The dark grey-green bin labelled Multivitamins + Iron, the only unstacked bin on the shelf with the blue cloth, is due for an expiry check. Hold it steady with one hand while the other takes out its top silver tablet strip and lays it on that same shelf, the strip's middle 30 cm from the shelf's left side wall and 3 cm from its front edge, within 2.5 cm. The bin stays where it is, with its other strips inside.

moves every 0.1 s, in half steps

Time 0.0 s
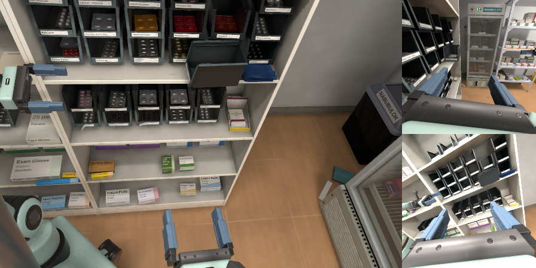C554 R512648306480507598595524518094e452624236 L432648382599507515514516402094e385621302

hold
R500502500 L500502500
Re504488502 Le501488504
Re507478502 Le502476509
Re509464505 L500502500e503464513
Re512460506 L501504502e504458517
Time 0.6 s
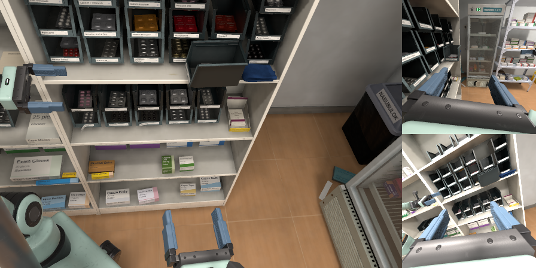C554 R512648306480507598595524518094e453621236 L432648381599507515514516402094e385617303

Re513458510 Le505458519
Re512462508 L500500500e507460518
R500500500e509472508 Le504470515
Re507482505 L500498500
hold
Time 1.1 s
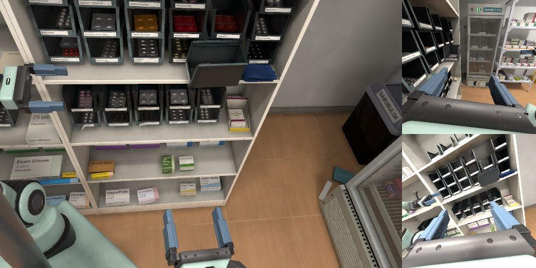C554 R512648306480507598595524518094e456614238 L432648382599507515514515402094e386610307

hold
L499500498
hold
hold
hold
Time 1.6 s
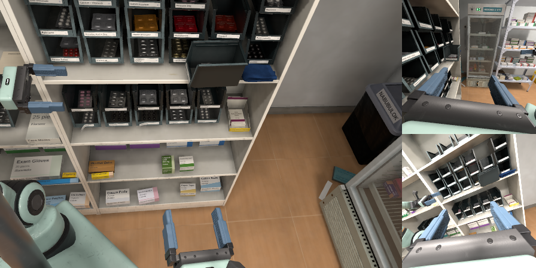C554 R512648306480507598595524518094e456614238 L432648382599507515514515402094e386609307

R507498525499500498497 L516500507507504505496
R516496552496500495492 L532502515516506510489
R526492587492500493500 L554504526525512516500
R534490606491500492495 L565508533529514520493
R535490618491500492500 L572508535533514522500
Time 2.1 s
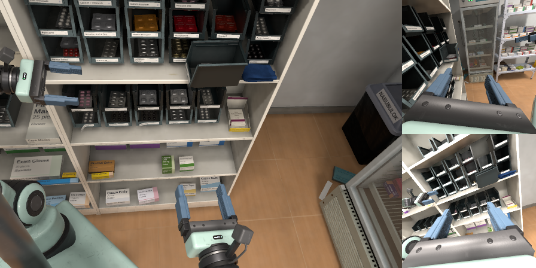C554 R516646321480512597596521517081e461611240 L442649386598515510504531405076e386609311

R538490621491500492495 L573508536534514524493
R538490621491500492500 L573508536534514524500
R539490622491500492495 L573508536534516524492
R539490622491500492500 L571508538534516524500
R539490622492500491496 L571508538536516522493
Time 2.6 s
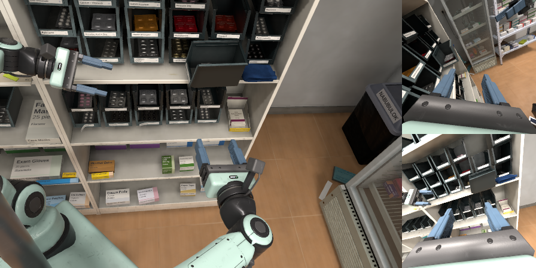C554 R525644349480521596597516517067e480608247 L458651394595532504485554417054e386608322

R539488620492500491500 L571508538535514521500
R539488620491500492495 L571508538533514522493
R538488621490502490500 L572508539534514524500
R539490622490502490495 L572508539534514524493
R539490622491502489500 L572508539536516522500
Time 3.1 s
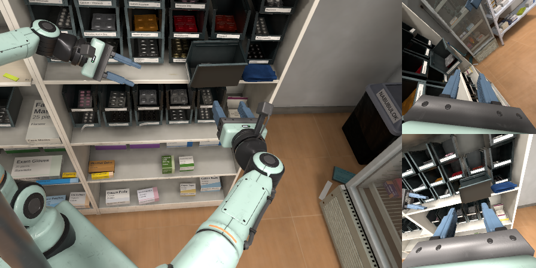C554 R533642376482530594598510516057e500609259 L474653403588547504465570437040e390608334

R541488621492500491495 L570508539533516522493
R541488621491500492500 L570506539533516522500
R541488621491500492495 L570506539533514522493
R541490621491500492500 L569506542536514522500
R541490621492502491495 L569508542536514522493
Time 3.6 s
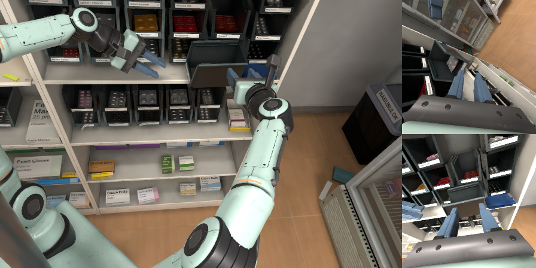C554 R542640402483537591598505517042e520618278 L490654412579561508446575463019e396611348

R538490618492502491500 L568506540533514522500
R536492612491502492500 L564506538532514521497
R531494593491500492500 L553504532527512517500
R525496572 L541504526521508514500
R514496543496500495500 L524502514512504508500
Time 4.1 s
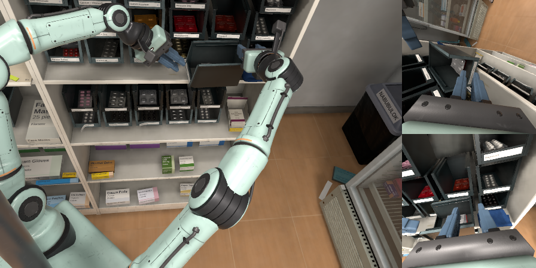C554 R549638424485544589599501517042e523632307 L503655419571569514433572484016e404615361

R507498518499502498497
hold
hold
R500500500
hold
hold
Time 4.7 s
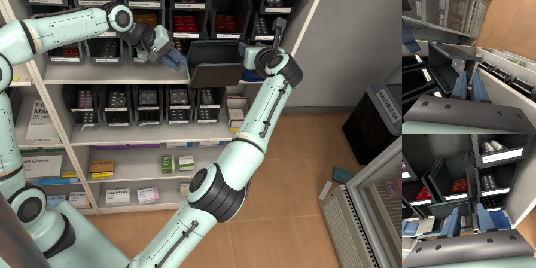C554 R550638425486544589599500516039e522635311 L504656420570569515432572485016e405616362

hold
R496516511 L515506506499502506500
R495534522500498500500 L532510511499504511500
R492550532 L545514515498506517500
R493550533500498500495 L547514517497506518500
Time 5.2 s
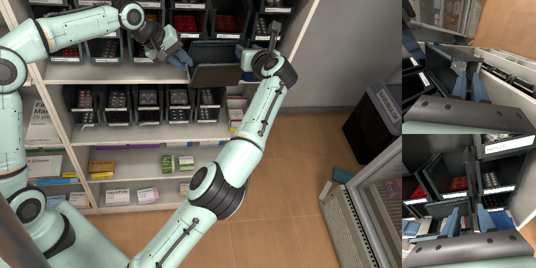C554 R549644429485544588599500516037e522637313 L509657422566574513427567486016e411618366

R494542528 L541516513497504515500
R495534522500500500495 L536520510499502511500
R496520514 L529526507499502506500
R498508507500500500495 L525530506
L522532505
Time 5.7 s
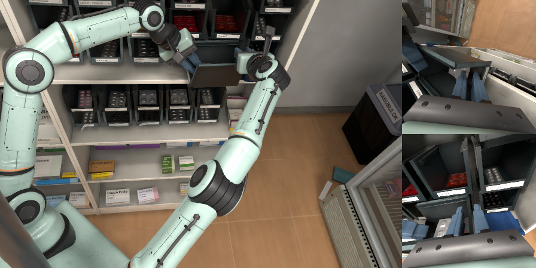C554 R548650433485544589599500517024e523640316 L516663424561579510422562487016e421624372

R500500500500500500495 L521528504
L520522502501500494500
R500500500500500500495 L520514502502500486500
L521508504506500475500
R500500500500500500496 L524502504507500467500
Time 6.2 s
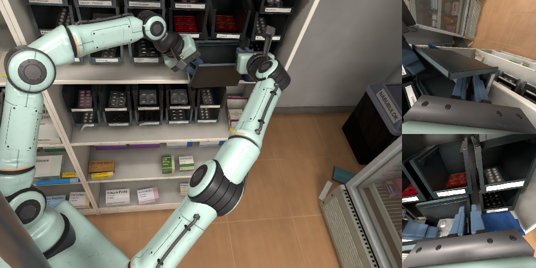C554 R548650433485544589599500517012e523640316 L521667424568572511429569488016e421625374

L528498506507500461500
R500500500500500500497 L529496505507500461500
L525498506505500465500
R500500500500500500497 L519498505504500473500
R500500500500500500497 L518500503502500483500
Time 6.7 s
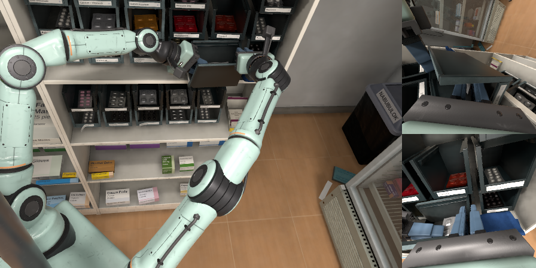C554 R548650433485544589599500517011e523640316 L527666425584552514449586492016e414627377

R500500500500500500497 L518498503
R500500500500500500497 L514498502
R500500500500500500497 L508496501
R500500500500500500497 L506494501
R500500500500500500497 L506490501
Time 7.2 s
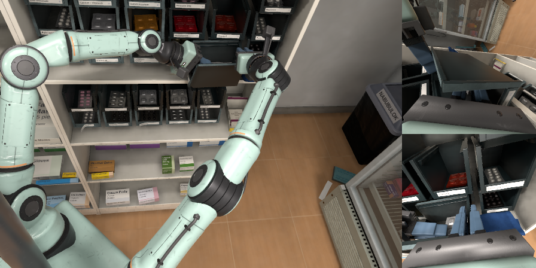C554 R548650433485544589599500517011e523640316 L529665426585550514451587492016e416628378

R500500500500500500497 L506484501
R500500500500500500497 L506480501
R500500500500500500505 L507474502
L507474502
L508478501
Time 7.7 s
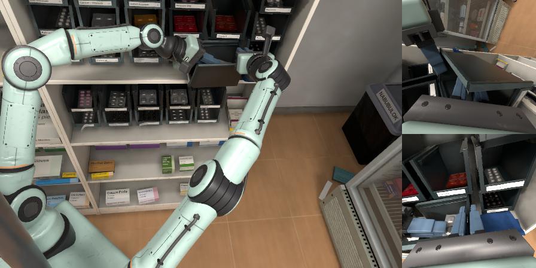C554 R548650433485544589599500517011e523640316 L530660426585550514451587492016e417627377

L510482502
L511488501
L511494501
L508498501
hold
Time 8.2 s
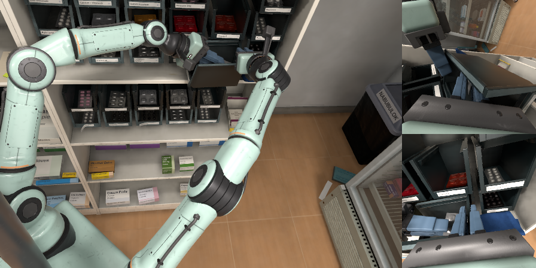C554 R548650433485544589599500517011e523640316 L533658426585550514451587492016e420628377

hold
L500500500500500500495
hold
L500500500500500500496
hold
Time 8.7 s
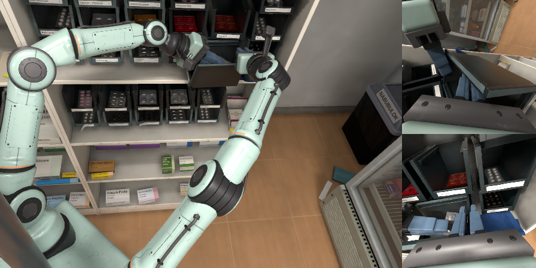C554 R548650433485544589599500517011e523640316 L533658426585550514451587492007e420628377

L500500500500500500497
hold
L497498500500500500497
L488492497500500497500
L473484496502500496500
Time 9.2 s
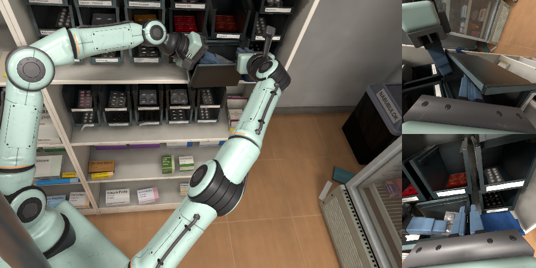C554 R548650433485544589599500517011e523640316 L532658426586549514451587492000e419627377

L454476493501500494500
L444474491e445480483
L447478491500500497500e449482482
L458482493e461486483
L476490496
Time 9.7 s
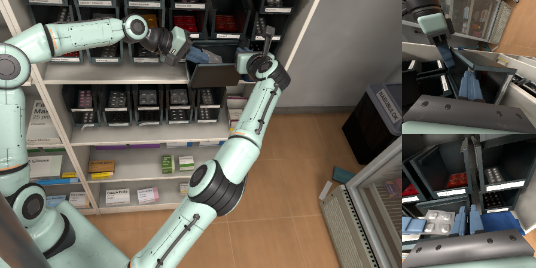C554 R548650433485544589599500517011e523640316 L521653424587547515454588492000e409623373

hold
L499500498
hold
hold
L473500496
L447500491
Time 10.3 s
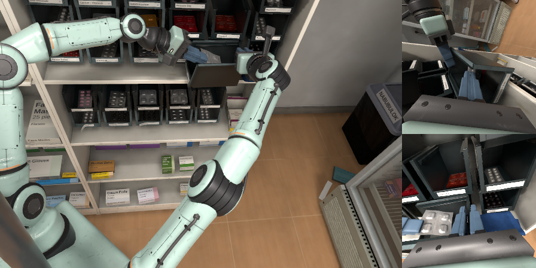C554 R548650433485544589599500517011e523640316 L520652424587547514453588492000e407623372

L410498487
L391500482
L380506481500496500500
L378516482500494500500
L382528487500492500500
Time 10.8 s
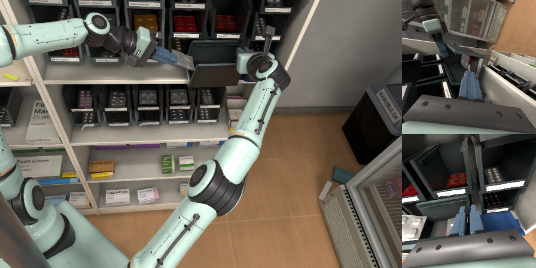C554 R548650433485544589599500517011e523640316 L496653420587547517454588491000e396613355

L384536493500490500500
L398538494500490500500
L416540498500490500500
L449540497
L474536500500498500514
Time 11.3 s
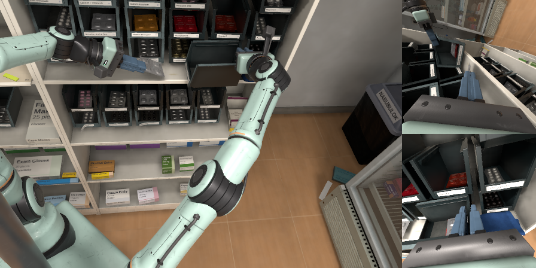C554 R548650433485544589599500517011e523640316 L475662419585547523455588488000e399608341

L492526499
L497516500500500500517
L496514498
L493516498
L486516496
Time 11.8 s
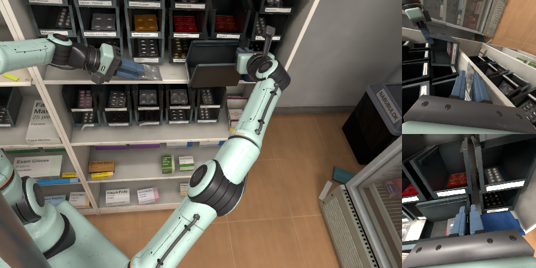C554 R548650433485544589599500517011e523640316 L473666419585547523455588488018e398608342

L482510494
L478504495
L478502495
L485502497
hold
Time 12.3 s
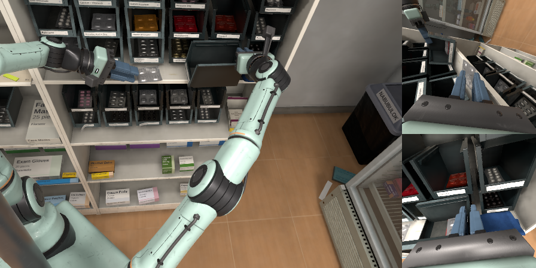C554 R548650433485544589599500517011e523640316 L469668418585547523455588488018e399608340

hold
hold
R500500500500500500525 L500488487
L500476474500500500503
L500464459498498501500
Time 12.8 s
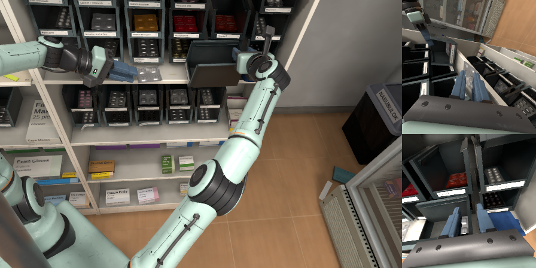C554 R548650433485544588599500517036e523640316 L469665415585547523455588488021e400607337

R502498496 L502460448498494504506e534486421
R503488482 L504460438496488508500e544488398
R507474461500500500503 L508462430496484511504e551496382
R511464440 L509466428494482512500e550504380
R512462426 L509470431494482512500
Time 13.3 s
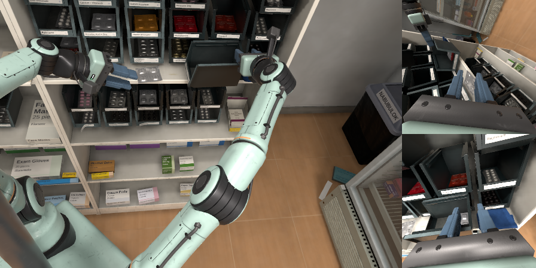C554 R549645425485544588599500517039e524635310 L470657401579553530450585481028e409605315

R511468414 L506474444496484511500
R511478409 L506482459496488508500
R511490417 L505490478498494504500
R507492433 L502496490
R503498462
